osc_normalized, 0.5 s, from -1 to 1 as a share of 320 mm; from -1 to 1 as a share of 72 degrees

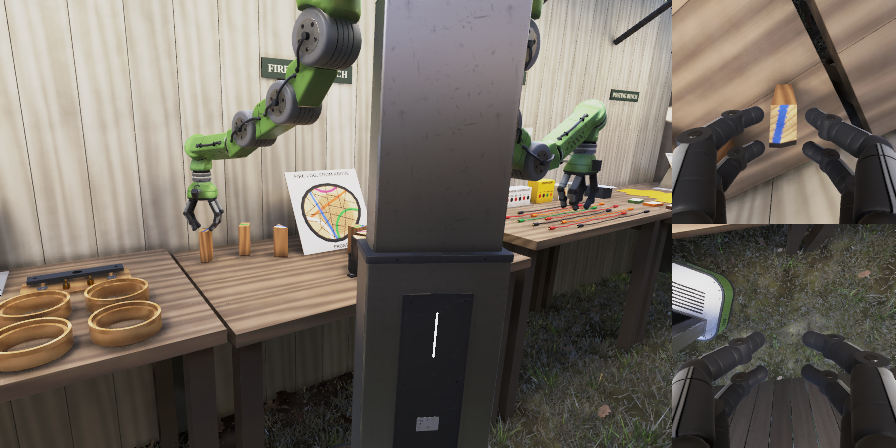R 275 -566 250, 0 0 -100, 36 -93 0, 33, tips 19 -25 147, 18 25 146, -18 25 147, -18 -25 146. L 514 565 125, 0 0 -100, 11 99 0, 37, tips 19 27 147, 18 -27 147, -18 -27 146, -18 27 147. Base. Camera -880 268 484, 96 -10 -25, -10 -100 2

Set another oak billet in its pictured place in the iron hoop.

[0.000, 0.000, 0.000, 0.000, 0.000, 0.000, 0.47, 0.000, 0.000, 0.000, 0.000, 0.000, 0.000, 0.000, 0.000, 0.000, 0.000, 0.000, 0.000, 0.001, -0.001, -0.041, -0.001, 0.005, -0.002, 0.58, 0.000, -0.016, 0.000, 0.000, 0.016, 0.000, 0.000, 0.016, 0.000, 0.000, -0.014, 0.000, 0.000, 0.000, 0.000]
